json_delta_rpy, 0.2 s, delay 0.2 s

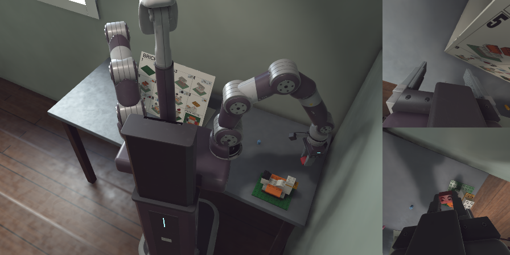R 127 -517 179, 0 0 -100, -96 -27 0, 30. L 392 359 100, 0 0 -100, 0 -100 0, 94. Base. Camera -732 -236 1252, 64 15 -75, 23 -97 0

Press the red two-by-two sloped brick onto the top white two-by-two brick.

{"right": {"position": {"x": -22.5, "y": 11.5, "z": 0.2}, "rotation": {"roll": 0.2, "pitch": 0.0, "yaw": -7.8}, "grip": 0.22}}
